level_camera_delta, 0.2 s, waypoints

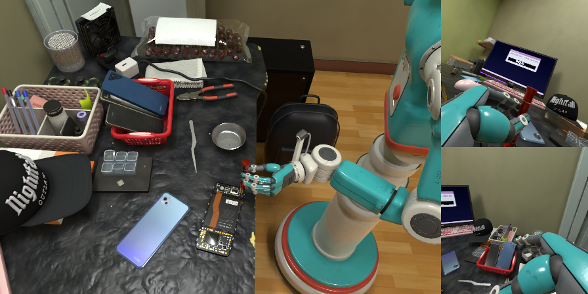R 66 288 687, -17 61 -77, -98 -5 17, 63, tips 10 -8 81, 14 69 82, 3 70 83, -8 70 80, -19 69 68. L 61 538 347, -97 8 24, 26 27 93, 6, tips 13 -26 81, 13 -43 84, 2 -41 84, -8 -38 80, -14 -26 40. Camera 632, 2 80 60, 100 -2 0

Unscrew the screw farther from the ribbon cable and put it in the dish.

R500500500500500500500 L500501501500482500494t498487494i500511497m500506498r500501500l501500500
